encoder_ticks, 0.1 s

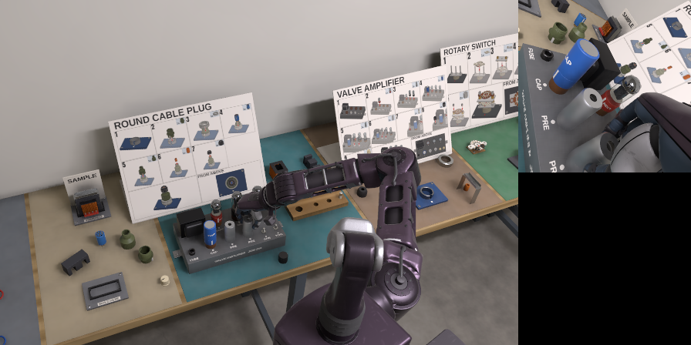R joints 103 54 -123 108 61 -35 45, 529 -181 90, 2 -1 -100, 90 43 2, 14, tips 13 21 104, 13 58 105, 5 37 53, -9 36 47, -18 35 42. Torso joints 683. Base. Camera -204 381 1162, 56 -45 -69, -60 -80 4
3220,2665,648,3273,2746,1646,2559,14,13,21,104,13,58,105,5,37,53,-9,36,47,-18,35,42,683,0,0,2048

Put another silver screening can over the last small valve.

3219,2666,649,3271,2746,1648,2557,0,13,20,104,13,57,105,5,37,53,-9,36,47,-18,35,42,683,0,0,2048
